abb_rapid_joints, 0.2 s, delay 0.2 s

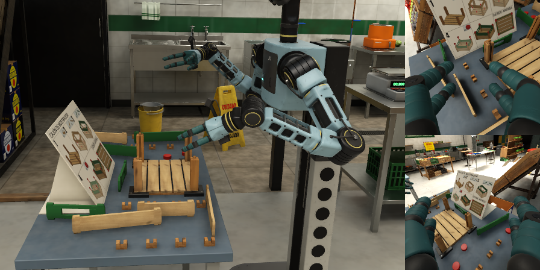R joints -12 37 42 127 -75 68 -124, 438 -302 376, 69 70 -16, 70 -71 -7, 112, tips 19 -66 131, 19 66 131, -19 66 131, -19 -66 131. L joints -31 38 38 133 -105 58 -122, 443 341 239, 78 -37 -50, -49 -86 -13, 48, tips 19 31 131, 19 -34 131, -19 -34 131, -19 34 131. Torso joints 761. Base. Camera 562 1614 665, -12 -95 -30, -99 12 2
T_ROB_R: MoveAbsJ [-12.0,37.0,42.1,127.4,-75.1,68.5,-123.6], vmax, fine, tool0;
T_ROB_R: g_MoveTo 111.7;
T_ROB_R: Set_thumb [18.6,-65.8,131.2];
T_ROB_R: Set_index [18.6,65.7,131.2];
T_ROB_R: Set_middle [-18.6,65.7,131.2];
T_ROB_R: Set_ring [-18.6,-65.7,131.2];
T_ROB_L: MoveAbsJ [-30.6,37.8,38.1,132.9,-105.0,57.8,-122.2], vmax, fine, tool0;
T_ROB_L: g_MoveTo 48.4;
T_ROB_L: Set_thumb [18.6,30.8,131.4];
T_ROB_L: Set_index [18.6,-33.8,131.5];
T_ROB_L: Set_middle [-18.6,-33.8,131.5];
T_ROB_L: Set_ring [-18.6,33.8,131.5];
Set_torso [761.3];
Set_base [0.0,0.0,0.0];

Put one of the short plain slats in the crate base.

T_ROB_L: MoveAbsJ [-17.0,47.1,17.9,124.5,-128.7,62.0,-93.3], vmax, fine, tool0;
T_ROB_L: g_MoveTo 18.9;
T_ROB_L: Set_thumb [18.6,18.3,131.4];
T_ROB_L: Set_index [18.6,-17.5,131.5];
T_ROB_L: Set_middle [-18.6,-17.5,131.5];
T_ROB_L: Set_ring [-18.6,17.4,131.5];
